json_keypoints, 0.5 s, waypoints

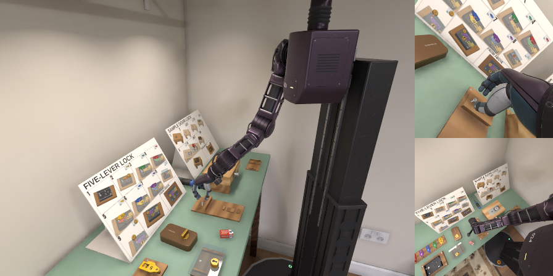R 432 -7 70, 0 0 -100, 92 -39 0, 21, tips 13 23 104, 20 56 105, 5 56 106, -8 34 55, -18 33 50. Base. Camera 433 805 652, -3 -93 -37, -100 4 -2
{"arm": {"points": [432.2, -7.2, 190.1, 413.0, 0.9, 70.2, 450.9, -15.0, 70.1], "thumb": [12.6, 22.6, 104.1], "index": [19.9, 56.2, 104.8], "middle": [5.1, 56.4, 105.5], "ring": [-8.5, 34.1, 55.1], "little": [-18.3, 32.9, 49.6]}, "base": [0.0, 0.0, 0.000]}

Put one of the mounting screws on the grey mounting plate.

{"arm": {"points": [432.2, -8.5, 164.6, 412.7, -0.3, 44.7, 451.0, -16.3, 44.6], "thumb": [12.7, 22.3, 104.2], "index": [19.9, 56.4, 104.8], "middle": [5.1, 56.7, 104.9], "ring": [-8.5, 33.8, 54.8], "little": [-17.6, 32.6, 49.0]}, "base": [-0.2, 0.1, 0.000]}
